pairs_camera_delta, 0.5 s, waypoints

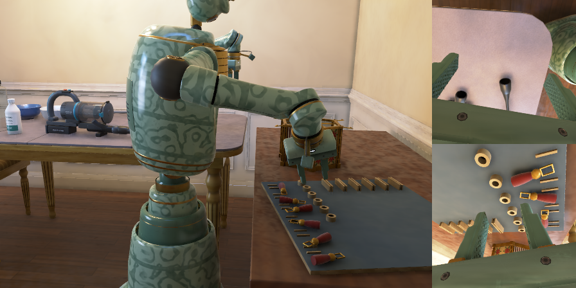R 241 78 963, 26 73 63, -97 22 14, 42. L 79 -269 1815, 0 97 25, -28 24 -93, 110. Base. Camera 435, 1 -97 -25

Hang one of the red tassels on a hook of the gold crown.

R: position x=-41 y=+56 z=-115 rotation rx=+14.8 ry=+37.6 rz=+14.2 grip=+1 | base forward=+0 left=+0 turn_left=+0.0
